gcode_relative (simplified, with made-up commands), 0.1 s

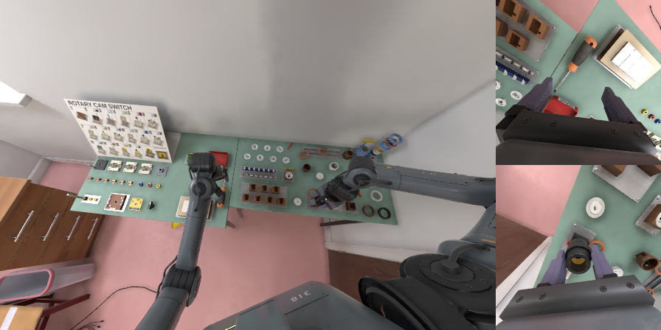R 241 -371 73, 0 0 -100, 98 21 0, 46. L 461 46 126, 0 0 -100, 0 100 0, 94. Base. Camera 215 -19 820, 37 -13 -92, -33 -94 0

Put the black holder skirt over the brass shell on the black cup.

T1 G91 G1 X-0.3 Y-0.6 Z-2.0 A0.1 B0.0 C-2.0 S36.1
